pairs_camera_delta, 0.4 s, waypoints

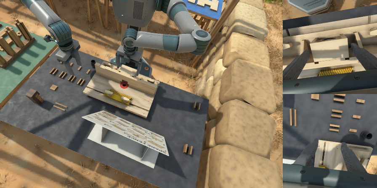R -380 -148 883, -13 47 87, 35 -81 48, 66. L -85 -155 979, -13 47 88, 93 37 -6, 122. Base. Camera 1748, 13 -47 -87

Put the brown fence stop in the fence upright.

R: position x=-73 y=+34 z=-15 grip=+3 | L: position x=+58 y=-9 z=-53 | base forward=+0 left=+0 turn_left=+0.0
